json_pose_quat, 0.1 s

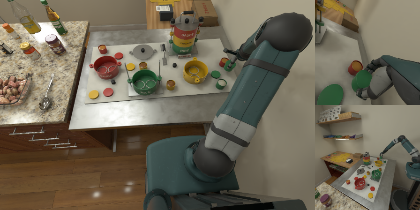R 607 -328 92, 6 7 -100, 77 -63 0, 53, tips 15 12 124, 24 80 125, 6 81 125. Base. Head -4 62. Camera 5 167 764, 46 -3 -89, -7 -100 0
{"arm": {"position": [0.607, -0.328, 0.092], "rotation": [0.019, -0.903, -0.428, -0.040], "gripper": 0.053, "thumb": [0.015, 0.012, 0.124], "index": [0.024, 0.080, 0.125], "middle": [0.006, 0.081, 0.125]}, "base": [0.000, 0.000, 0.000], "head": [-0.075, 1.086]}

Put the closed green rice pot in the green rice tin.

{"arm": {"position": [0.610, -0.285, 0.114], "rotation": [0.025, -0.891, -0.451, -0.040], "gripper": 0.038, "thumb": [0.016, 0.024, 0.123], "index": [0.024, 0.074, 0.125], "middle": [0.006, 0.076, 0.124]}}
